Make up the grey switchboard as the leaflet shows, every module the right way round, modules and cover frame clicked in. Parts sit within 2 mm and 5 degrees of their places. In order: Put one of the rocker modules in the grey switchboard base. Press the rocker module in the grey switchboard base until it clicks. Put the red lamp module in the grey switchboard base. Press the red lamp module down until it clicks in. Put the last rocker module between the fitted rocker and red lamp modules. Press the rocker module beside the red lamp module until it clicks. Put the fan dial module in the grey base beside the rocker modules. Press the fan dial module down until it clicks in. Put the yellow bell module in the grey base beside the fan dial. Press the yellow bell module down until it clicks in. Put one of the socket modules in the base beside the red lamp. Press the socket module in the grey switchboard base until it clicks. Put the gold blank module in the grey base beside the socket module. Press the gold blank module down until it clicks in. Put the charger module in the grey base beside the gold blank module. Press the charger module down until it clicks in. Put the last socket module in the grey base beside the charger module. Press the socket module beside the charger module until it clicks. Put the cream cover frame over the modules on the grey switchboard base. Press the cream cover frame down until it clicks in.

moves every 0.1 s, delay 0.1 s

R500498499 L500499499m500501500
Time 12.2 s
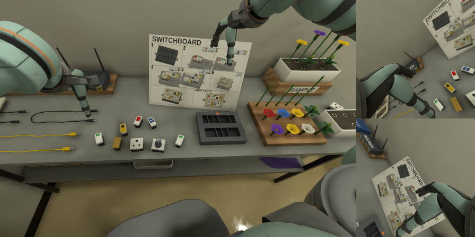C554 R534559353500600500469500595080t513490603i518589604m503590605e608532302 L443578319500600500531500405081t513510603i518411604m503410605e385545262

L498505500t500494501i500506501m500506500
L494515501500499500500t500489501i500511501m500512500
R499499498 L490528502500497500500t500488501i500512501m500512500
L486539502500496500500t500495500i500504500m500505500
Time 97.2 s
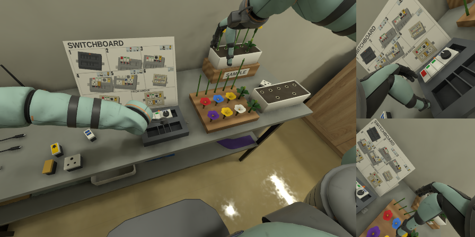C554 R534560353500600500469500595080t513490603i518589604m503590605e608532302 L464623331499600503537503407058t513496605i518425606m503425605e410548282

L449498483499495500500
L449498483499495500500e464492475
L448499484499495501500e466491473
L449499484499495500500e468493470
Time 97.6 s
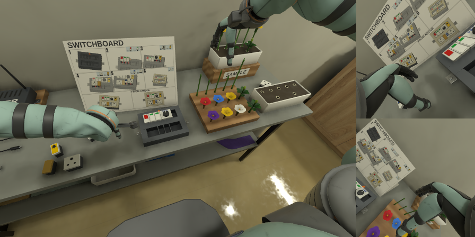C554 R534559353500600500469500595080t513490603i518589604m503590605e608532302 L442622323499600502544502410058t513496605i518425606m503425605e393545271

L450499484499496500500
L450499484499496500500
L449499484499495500500
L449499484499495500500
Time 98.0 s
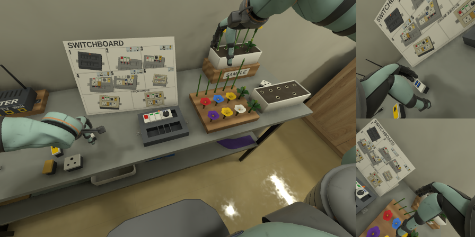C554 R534560353500600500469500595080t513490603i518589604m503590605e608532302 L420623317500600501550501413058t513496605i518425606m503425605e380543255

L450500484499496500500e481493464
L452500485500497500500e485494466
L458500486500497500500e489496471
L466501488e494497480
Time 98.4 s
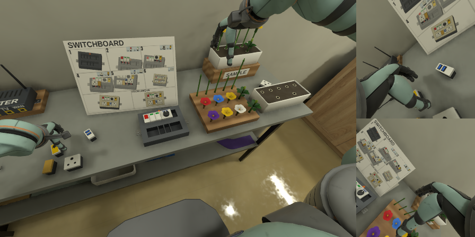C554 R534559353500600500469500595080t513490603i518589604m503590605e609532302 L401623311500600500554500416058t513496605i518425606m503425605e374541242

L478504493
L490506497
L496504498
hold
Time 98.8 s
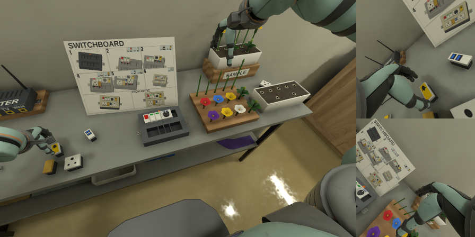C554 R534560353500600500469500595080t513490603i518589604m503590605e608532302 L392626309500600500554500416058t513496605i518425606m503425605e372540236

L500499499
hold
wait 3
L502499500
hold
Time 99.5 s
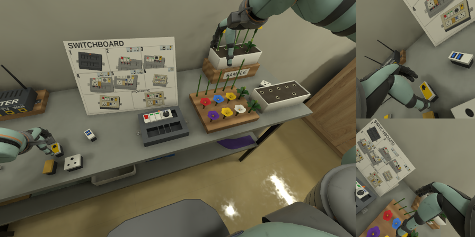C554 R534560353500600500469500595080t513490603i518589604m503590605e608532302 L392626309500600500555500416058t513496605i518425606m503425605e372541236

hold
hold
L501504500500499500500
L502509500500498501500
L501512500
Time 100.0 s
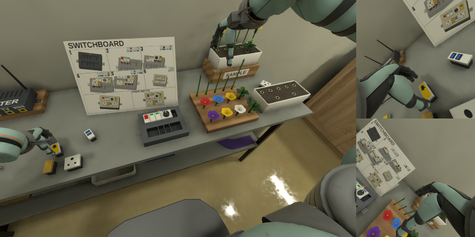C554 R534560353500600500469500595080t513490603i518589604m503590605e608532302 L393628309500600500556500417058t513496605i518425606m503425605e372542238

L500513499t500498500i499502500m500503500
L501510499i499500500m500501500
L501506499t500492500i500505500m500503500
L500503499t499500500i500499500m500501500
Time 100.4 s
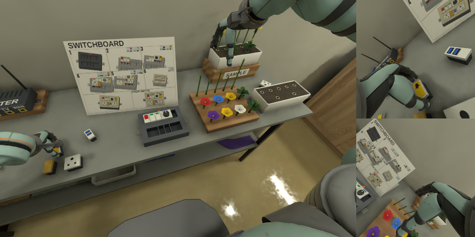C554 R534560353500600500469500595080t513490603i518589604m503590605e608532302 L393633309499600500556500417056t513495605i518426606m503426605e372545239

Lt500493500i500505500m500504500
Lt500501500i500501500m500501500
Lt500499500m500502500
Lt500497500i500504500m500505500
hold
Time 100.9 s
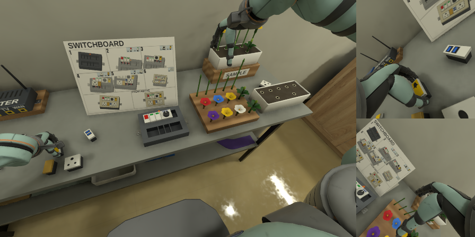C554 R534560353500600500469500595080t513490603i518589604m503590605e608532302 L393634309499600500556500417049t513490605i518429606m504429605e372546239

Li500504500m500505500
Lt500501500i500505500m500501500
Li500505500
Lt500495499i500502499m500502499
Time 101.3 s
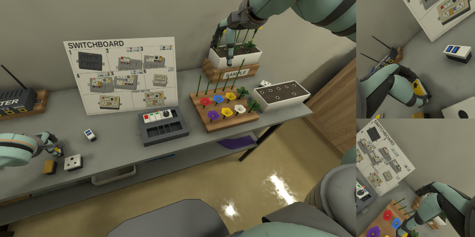C554 R534560353500600500469500595080t513490603i518589604m503590605e608532302 L393634309499600500556500417043t513490605i518434606m504433606e372546239

Lt501485498i500506499m500505499
Lt501478496i500511498m500507499
Lt501479496i500512498
L501497499t501479495i499514497m500509498
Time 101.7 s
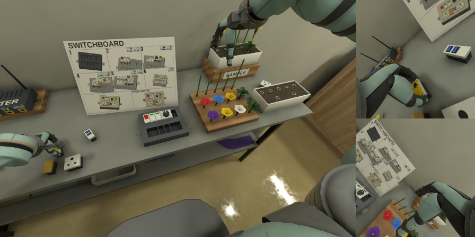C554 R534560353500600500469500595080t513490603i518589604m503590605e608532302 L393634309499600500556500417040t513487604i518435605m503434605e372546239

L501494499t501479496
L500490499
L500485499
L500482499
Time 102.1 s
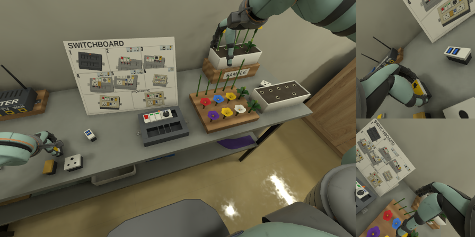C554 R534560353500600500469500595080t513490603i518589604m503590605e608532302 L393632309499600500556500417040t513487605i517435605m503435605e372545239

L500487499
hold
hold
hold
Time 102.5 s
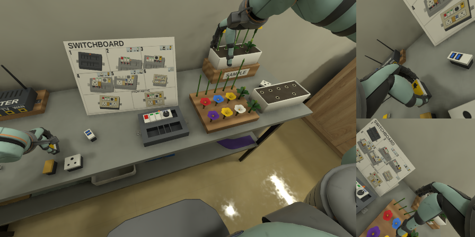C554 R534560353500600500469500595080t513490603i518589604m503590605e608532302 L393627309499600500556500417040t513487605i517435605m503435605e372542237

L510496505
L521493512
L532491520e512500531
L540489525501501499500e516499536
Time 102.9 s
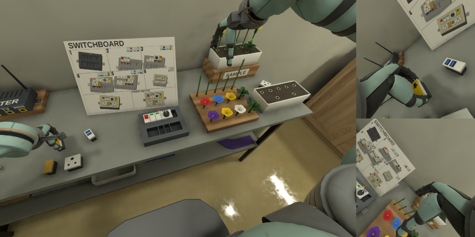C554 R534560353500600500469500595080t513490603i518589604m503590605e609532302 L399625313500600500556500417040t513487605i517435605m503435605e373542241

L544488527501503499500e519500537
L544487527501505498500e520500534
L543488526502506498500e521501531
L542487525502506497500e522500529
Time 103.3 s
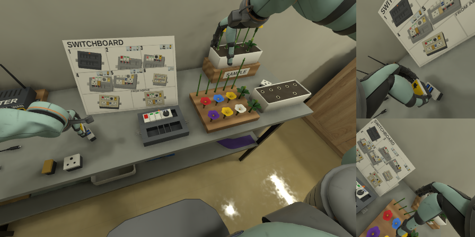C554 R534559353500600500469500595080t513490603i518589604m503590605e608532302 L420620326502600501551500414040t513487605i517435605m503435605e383542259

L535489521501505497500
L526493515501504498500
L514495508
hold
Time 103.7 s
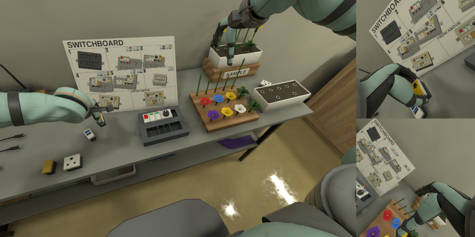C554 R534559353500600500469500595080t513490603i518589604m503590605e608532301 L432617334505600502546500411040t513487605i517435605m503435605e389541267

hold
L499498498
hold
B496492500
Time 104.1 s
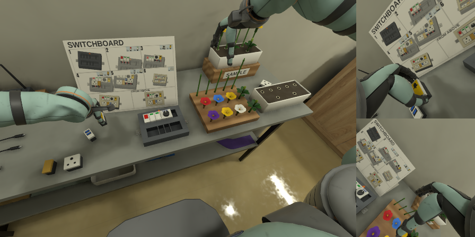C554 R534559353500600500469500595080t513490603i518589604m503590605e608532302 L432617334505600502546500411040t513487605i517435605m503435605e389541267

B489479500
B481466500
B477458500
B475456500
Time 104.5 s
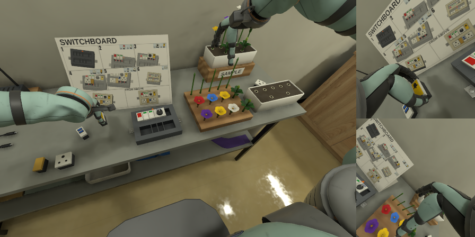C554 R535559352501600500469501595080t513490603i518589604m503590605e609532301 L434617333506600502546499411040t513487605i517435605m503435605e390541267

B477459500
L495501500500500500500 B482468500
B490482500
hold
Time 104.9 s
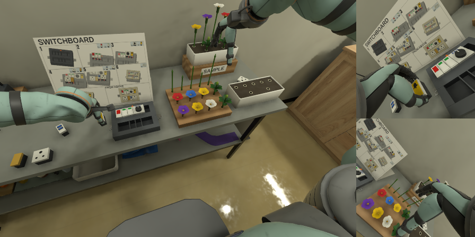C554 R533560353499600500469500595080t513490603i518589604m503590605e604532303 L431616334504600503545501411040t513487605i517435605m503435605e385542268

L494501500
hold
hold
hold
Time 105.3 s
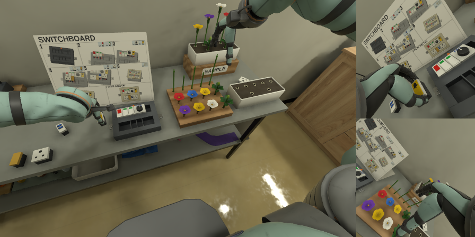C554 R534559353500600500469500595080t513490603i518589604m503590605e610532301 L433617334505600502545500411040t513487605i517435605m503435605e391541266

hold
hold
hold
hold
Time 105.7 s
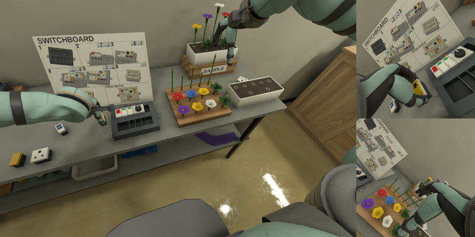C554 R534559353500600500469500595080t513490603i518589604m503590605e608532302 L432617334504600502545500411040t513487605i517435605m503435605e389541267

hold
L509497504500501500500
L520497511501502499500
L530497518501504498500
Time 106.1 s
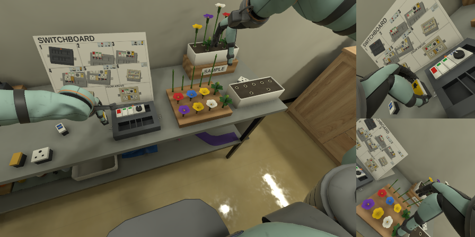C554 R534559353500600500469500595080t513490603i518589604m503590605e609532302 L435617336505600502545500410040t513487605i517435605m503435605e391542268

L536496523501505498500
L540497526501506498500
L541498526502506497500
L541499525502506497500e533509520
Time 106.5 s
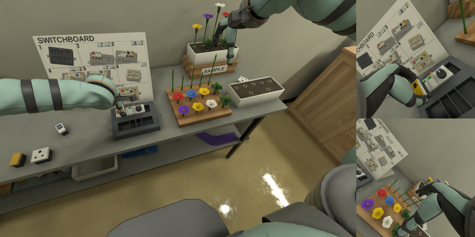C554 R534559353500600500469500595080t513490603i518589604m503590605e608532301 L453616348509600503536500407040t513487605i517435605m503435605e404546279

L540501524502506497500e535509519
L534503521501504498500
L527506516501502499500
L516508509
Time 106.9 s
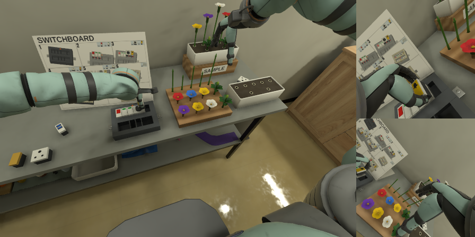C554 R534559352500600500469500595080t513490603i518589604m503590605e608532301 L469618358512599503531499405040t513487605i517435605m503435605e418550286

L506509503
L500506500
L499502499
hold
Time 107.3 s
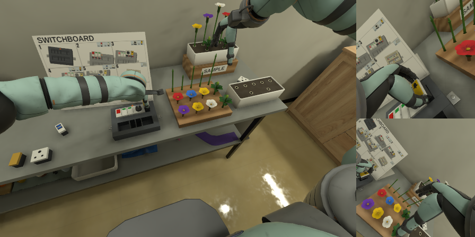C554 R534559352500600500469500595080t513490603i518589604m503590605e608532301 L470621359512599504531500405040t513487605i517435605m503435605e420552286

hold
hold
L499500498501501500500
L499502498
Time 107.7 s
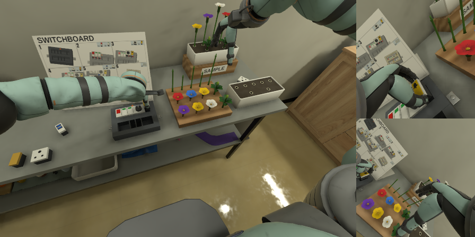C554 R534559352500600500469500595080t513490603i518589604m503590605e608532301 L471622359512599504530500405040t513487605i517435605m503435605e420553286

L499502499500501500500
L500502499
L500502498
L500503498
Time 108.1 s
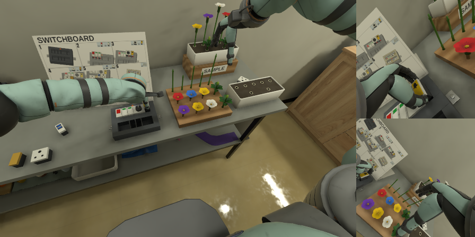C554 R534559352500600500469500595080t513490603i518589604m503590605e608532301 L471623359512599504529500404040t513487605i517435605m503435605e420554286

L499503498
L497501498
L497500498500500502500
L500501499499500506500
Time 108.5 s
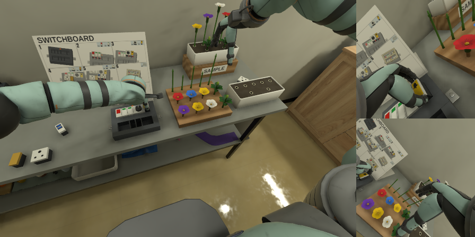C554 R534559352500600500469500595080t513490603i518589604m503590605e608532301 L470625359511599504529500404040t513487605i517435605m503435605e420555286

L503502500497500508500
L503503500497500508500
L503504500498500508500
L502504499499500507500
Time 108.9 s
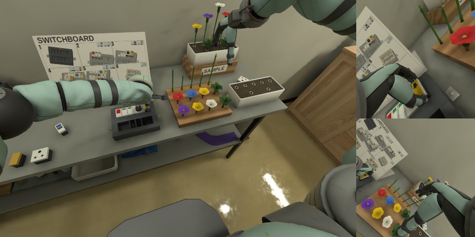C554 R534559352500600500469500595080t513490603i518589604m503590605e608532301 L471627359500600500529500404040t513487605i517435605m503435605e426555288

L501505498
L499505499
L499504499
Lt500478495i501512498
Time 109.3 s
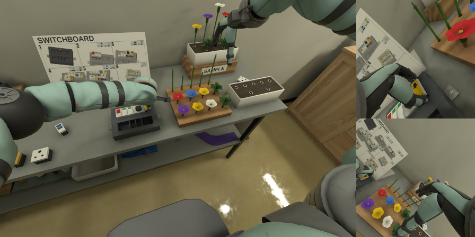C554 R534559353500600500469500595080t513490603i518589604m503590605e608532302 L471628359495600499529501404040t513488605i517436605m503435605e429556289

hold
hold
L499499498t500487498i500508499m500505499
Lt500498500i499501500m500501500
Lt500501500i499499500m500499500
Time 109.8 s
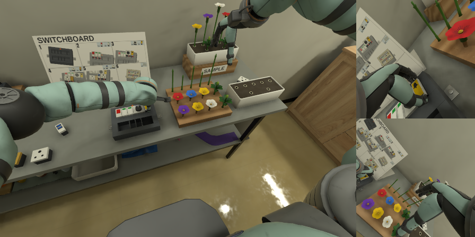C554 R534559352500600500469500595080t513490603i518589604m503590605e608532301 L471628359495600499529501404042t513489605i518435605m503434605e429556288

Lt500501500i500499500m500499500
Lt500502500i500498500m500498500
L499497499t500502500i500498500m500498500
L500494498t500507500i500493500m500493500
L500490497i500493500m500493500
L500488498t500504500
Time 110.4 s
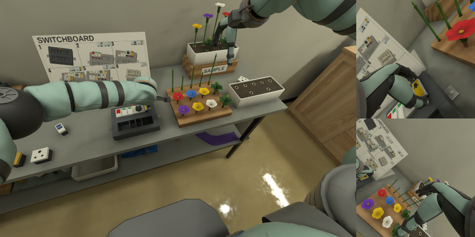C554 R534559352500600500469500595080t513490603i518589604m503590605e608532301 L471628359495600499529501404049t513492605i518431605m503431605e429556288

L500489497
L501493490501500499500
L503497484501500497500e493494499
L504498481500499497500
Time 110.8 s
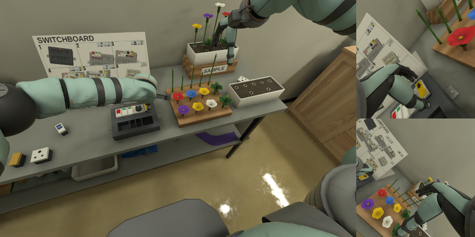C554 R534559352500600500469500595080t513490603i518589604m503590605e608532301 L472624356497600500529501404058t513496605i518426605m503426605e426552288

L504499481500499497500
L502503487
L500507495
L500509498
